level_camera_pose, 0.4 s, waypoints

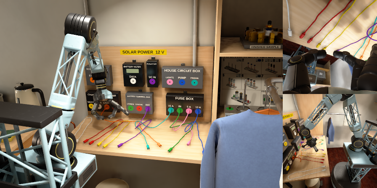R -243 709 1494, 10 96 -27, 97 -3 25, 18, tips 0 -22 158, 30 125 156, 0 19 160, -30 125 157. Base. Camera 836, -2 35 94, 100 5 0
R439677624510596473597497525018t500500500i500500500m500500500r500500500 B500500500

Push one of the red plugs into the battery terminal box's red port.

R425686617495595470594494467018
